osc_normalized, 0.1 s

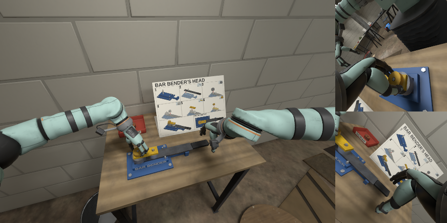R 483 -161 154, 0 0 -100, 97 25 0, 71, tips 13 -2 105, 18 81 106, 4 81 105. L 482 121 92, 0 -1 -100, 50 86 -1, 36, tips 15 -15 104, 17 -64 105, 3 -62 105. Base. Camera 161 -1 548, 79 -1 -61, -1 -100 0

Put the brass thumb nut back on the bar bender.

[0.000, 0.000, 0.000, 0.000, 0.000, 0.000, -0.75, 0.000, 0.000, 0.000, 0.000, 0.000, 0.000, 0.000, 0.000, 0.000, -0.002, -0.002, -0.004, 0.008, 0.001, 0.257, 0.04, 0.004, 0.007, -0.001, 0.000, 0.000, 0.000, -0.001, -0.008, -0.001, 0.000, 0.000, 0.000]
